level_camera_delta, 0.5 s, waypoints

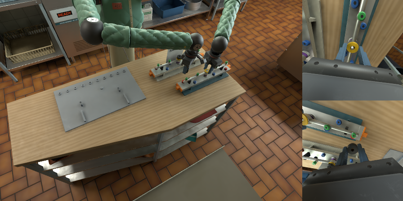R 250 772 740, -1 100 0, -53 0 -85, 30. L 415 826 799, 0 100 0, 48 0 -88, 34. Base. Camera 938, 4 84 55, 100 -5 0

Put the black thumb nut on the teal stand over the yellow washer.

R500500500500500500470 L500503500500500500515 B500500500
